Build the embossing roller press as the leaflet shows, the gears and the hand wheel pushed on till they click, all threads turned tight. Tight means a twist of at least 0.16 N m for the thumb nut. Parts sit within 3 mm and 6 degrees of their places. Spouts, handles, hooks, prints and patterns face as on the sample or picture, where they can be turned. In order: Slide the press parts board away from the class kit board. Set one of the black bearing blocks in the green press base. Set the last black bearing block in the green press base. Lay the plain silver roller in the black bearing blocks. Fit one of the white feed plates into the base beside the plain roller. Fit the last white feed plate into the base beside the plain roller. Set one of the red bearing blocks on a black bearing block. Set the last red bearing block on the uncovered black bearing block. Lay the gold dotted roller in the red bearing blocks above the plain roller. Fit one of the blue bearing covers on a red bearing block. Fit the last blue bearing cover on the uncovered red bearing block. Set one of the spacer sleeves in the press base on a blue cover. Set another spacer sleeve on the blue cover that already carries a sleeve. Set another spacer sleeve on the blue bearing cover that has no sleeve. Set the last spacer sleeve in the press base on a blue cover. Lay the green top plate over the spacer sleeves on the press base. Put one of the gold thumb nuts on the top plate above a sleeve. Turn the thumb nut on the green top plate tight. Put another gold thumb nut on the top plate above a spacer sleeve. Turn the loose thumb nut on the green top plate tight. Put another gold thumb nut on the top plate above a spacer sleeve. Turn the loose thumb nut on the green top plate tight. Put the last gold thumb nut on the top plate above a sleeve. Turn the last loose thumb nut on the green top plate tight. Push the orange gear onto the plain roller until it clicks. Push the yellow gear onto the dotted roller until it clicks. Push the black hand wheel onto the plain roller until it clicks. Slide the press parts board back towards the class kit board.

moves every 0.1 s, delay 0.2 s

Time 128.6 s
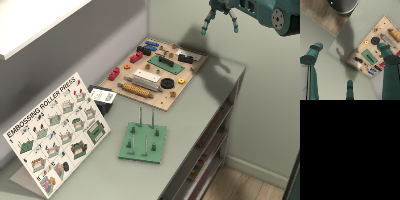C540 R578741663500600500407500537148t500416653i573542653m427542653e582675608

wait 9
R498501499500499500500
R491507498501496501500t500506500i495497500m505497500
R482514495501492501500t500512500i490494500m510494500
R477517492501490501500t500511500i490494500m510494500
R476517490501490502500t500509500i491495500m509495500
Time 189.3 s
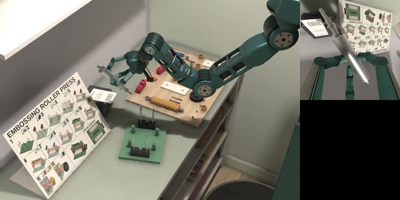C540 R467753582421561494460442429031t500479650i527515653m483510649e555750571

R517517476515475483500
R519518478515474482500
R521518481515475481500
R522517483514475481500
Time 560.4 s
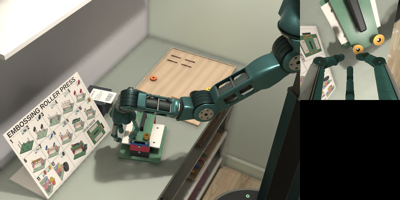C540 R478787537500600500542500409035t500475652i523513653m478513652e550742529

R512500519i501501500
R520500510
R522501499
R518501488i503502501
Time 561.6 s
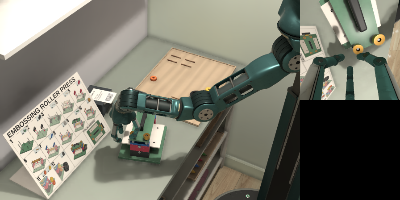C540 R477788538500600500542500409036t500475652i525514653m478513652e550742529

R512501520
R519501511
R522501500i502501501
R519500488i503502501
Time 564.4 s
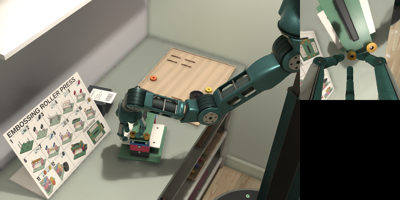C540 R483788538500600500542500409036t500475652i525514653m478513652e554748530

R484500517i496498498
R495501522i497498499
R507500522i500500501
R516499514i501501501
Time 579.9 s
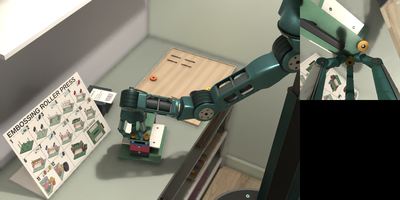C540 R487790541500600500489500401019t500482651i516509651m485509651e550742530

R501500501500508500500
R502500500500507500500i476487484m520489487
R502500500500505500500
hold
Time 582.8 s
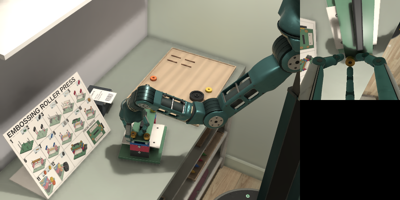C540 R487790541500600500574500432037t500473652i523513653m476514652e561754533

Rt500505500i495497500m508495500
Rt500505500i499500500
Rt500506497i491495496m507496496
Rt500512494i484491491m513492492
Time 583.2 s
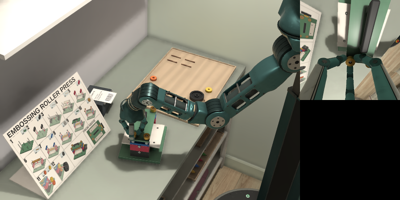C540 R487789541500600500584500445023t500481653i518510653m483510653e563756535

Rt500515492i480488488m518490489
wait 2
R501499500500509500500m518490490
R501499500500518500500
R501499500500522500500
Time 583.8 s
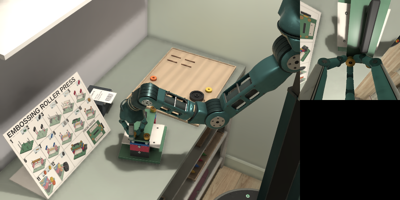C540 R487790542500600500583500445020t500483652i517510652m484509652e563756535

R500499500500522500500t500514493
R500499500500521500500t500516491i479488487m520489487
R500499500500521500500t500518490i477486485m523487485
R500499500500522500500t500520489i475485483m525486483
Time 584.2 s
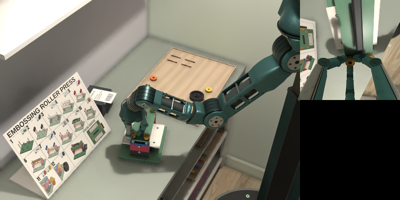C540 R487790542500600500565500424019t500483652i516509652m484509652e561754533

R500499500501521500500
R500499500501516500500
R501500499499494500500
R500500499499489500500
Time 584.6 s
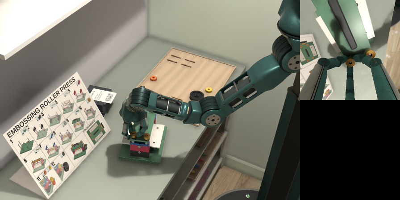C540 R487790542500600500540500408019t500484651i516509652m484509652e557751532

hold
Rt500517491i474485483m527486483
hold
Rt500511495i483491491m517491491
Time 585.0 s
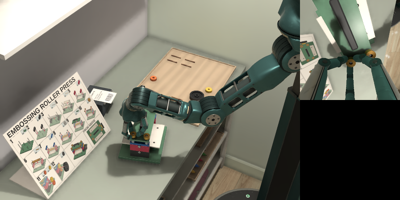C540 R487790542500600500544500410019t500485651i516509652m483510652e558751532

Rt500502499i497498499m503498499
Rt500499500i501500500m499500500
Rt500499500i501501500m499501500
Rt500499499i501501499m499501499
Rt500498499i502501499m498501499
Rt500498500m498501500
Rt500498500i502501500
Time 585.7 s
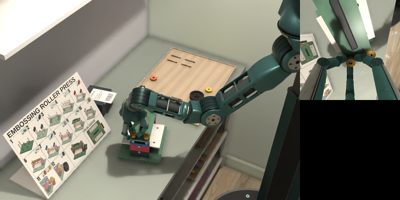C540 R487790542500600500544500410024t500482651i518511652m481511652e558751532

Rt500499500i501500500
hold
Rt500498500
Rt500498501i500500501
Rt500497501
R501499499500494500500i501500501
R501499498500481500500
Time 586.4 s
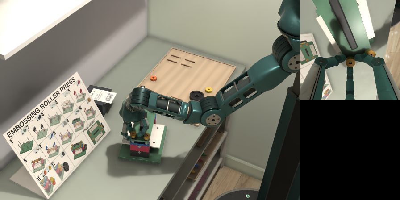C540 R487790542500600500544500410029t500478652i520512652m480512652e558751532

R501499498500469500500
R501500499500464500500
R500500500500468500500t500504500i496498500m504498500
R500500501500482500500i495497500
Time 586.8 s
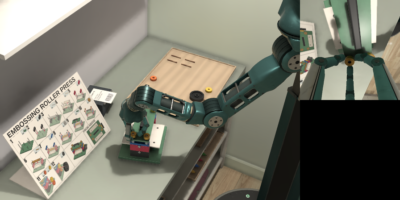C540 R487789541500600500569500428030t500476652i520512653m480512652e560754533

Rt500504500m504498500
Rt500499500i496497500m504497500
Rt500505498i492496496m507496497
Rt500512494i484491490m515492491
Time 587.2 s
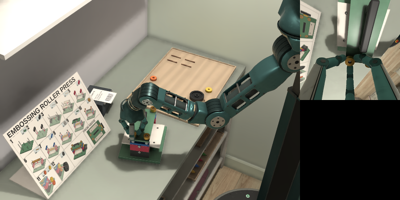C540 R487789541500600500584500446024t500479653i517510653m483510653e563756535

Rt500520490i477487484m521488485
Rt500515493i482489489m516490490
Ri483490490m515491491
Rt500517492i480488488m517490490
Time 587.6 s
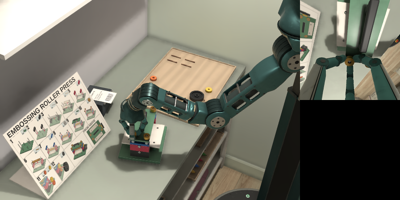C540 R487790541500600500584500445020t500480652i515509652m485508651e563756535

Rt500515493i483490490m515491491
Ri483489490
Ri483489490
R500499500500503500500
R500499500500511500500
R500499500500518500500i483489490m515491491
R500499500500522500500t500516493i482488489m516490490
R500499500500522500500t500518491i480487487m519488488
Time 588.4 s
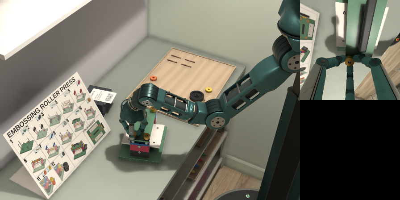C540 R487790541500600500580500440020t500480652i515509652m485509651e563756534

R500499499500522500500t500519490i478485485m521486486
R500499499500522500500t500519490i476485484m522486485
R500499499500522500500i476485484m522486485
R500500499500520500500i476484484m522486485
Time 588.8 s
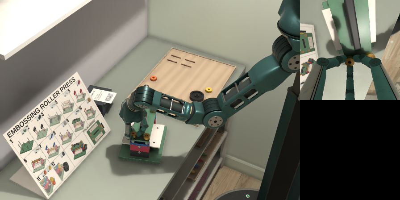C540 R487790541500600500558500419019t500481651i515509652m485509651e560753532

R500500500500495500500i476484483m522486485
Rt500521489i477484483m520487486
Ri477484483m519488487
Ri477484484m519487487
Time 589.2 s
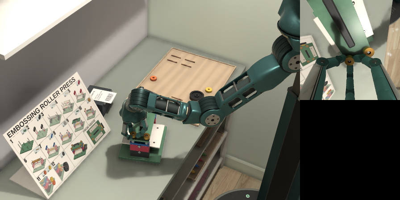C540 R487790541500600500544500410019t500480652i515509652m487507650e558751531

Ri477484484m519487487
Rt500514494i484489491m513491493
Rt500503499i496497499m503498499
Rt500499500i501500500m499500500
Rt500499500
Rt500498499i501501499m499501499
hold
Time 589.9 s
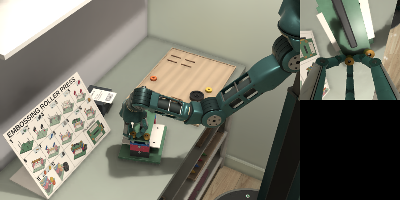C540 R487789541500600500549500413021t500479652i516509652m486508651e558752532

Ri501500499
Rt500501500
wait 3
R500498500t500496501i504503501m496502500
R500496500i505503501m493504501
Rt500496501m493504501
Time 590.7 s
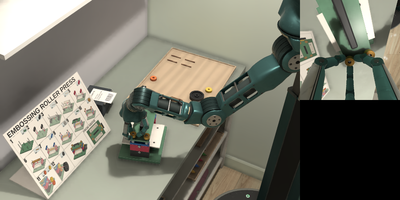C540 R487790541500600500549500413025t500478652i518510651m483510651e558752532

Rt500498500
Ri502501500m498501501
hold
R500500500500498500500
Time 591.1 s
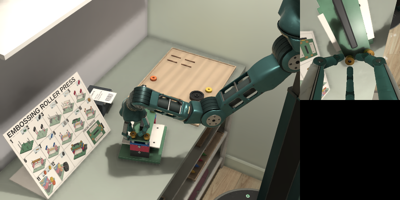C540 R487789541500600500549500413035t500474653i522513652m477513652e558752532

R500501502500487500500
R501503503500475500500
R501503503500468500500
R500501502500469500500t500502500i498499500m503498500
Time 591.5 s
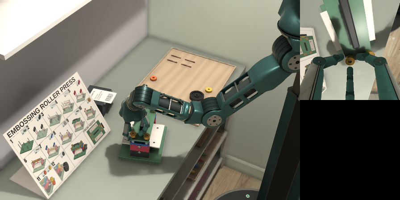C540 R487789542500600500559500419038t500473652i524514652m476514653e559753532

R500500501500480500500t500508500i493496500m508496500
Rt500511500i490494500m510494500
Rt500505498i494496498m507496497
Rt500510495i486492493m515491492
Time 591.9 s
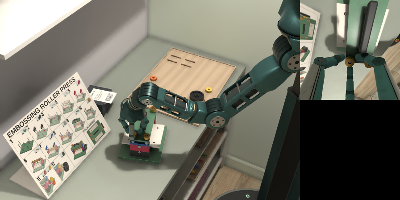C540 R487789542500600500584500445029t500478652i520512652m480511653e563756535

Rt500513493i484491490m519489488
Rt500513494m519489489
Rt500511495i487492493
hold
Rt500513494i485491491m521488488
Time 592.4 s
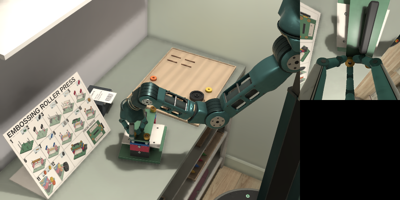C540 R487790542500600500583500445020t500482651i515509651m483510652e563756535

Rt500515492i482490488m523486485
R500499500500501500500t500517491i480489487m525485483
R500499500500509500500
R500499500501517500500t500514493i483491490m523486486
R500499500501521500500t500511494i486493492m519488488
R500499500500522500500t500513493i483491490m522487486
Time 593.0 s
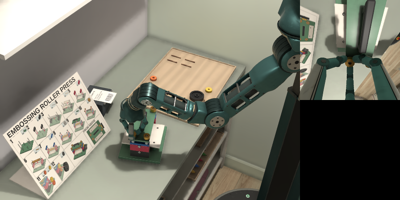C540 R487790542500600500579499438019t500483651i515508650m483510652e563756535

R500499501500522500500t500515492i481490488m524486484
R500499501500522500500t500516491i479489487m524485484
R500499501500522500500i479489487
R500499501500521500500i479489487
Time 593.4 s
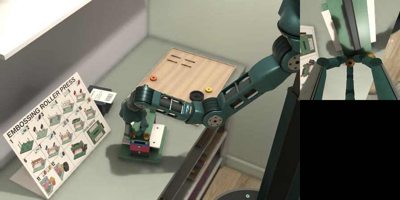C540 R487790542500600500556500417019t500483650i515509650m483510651e560753533

R500499501500516500500
R500499500500511500500
R500499500500508500500t500514493i479489486m525485484
R500499499501508500500
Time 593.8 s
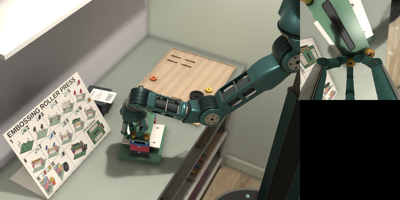C540 R487790542500600499533499406019t500485649i515509650m482510652e557750532

R500499499501508500500t500513494i478489487
R500500499500508500500i478489486m526485483
R500500500500508500500t500513493i478489486
R500500500500508500500i478489486
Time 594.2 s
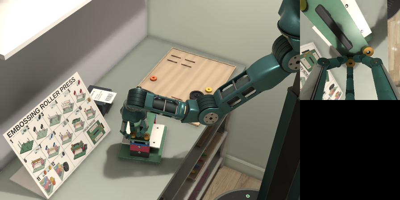C540 R487790542500600500523500403019t500484650i515509651m483510652e555749531

R500500501500507500500t500514492i478489486
R500500501500507500500i478489486
R500500501500508499500i478489486m524486484
R500500501500509499500i478489486
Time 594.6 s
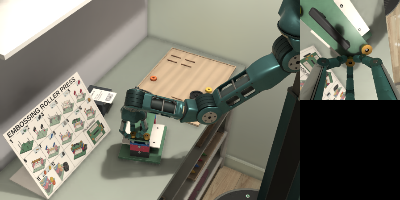C540 R487790542500600500513500401019t500483650i515509651m484509651e554747531

R500500501500514500500i478490486
R500500501500518500500i478490486
R500500501500516500500i478489486
R500500500500497500500i477489486
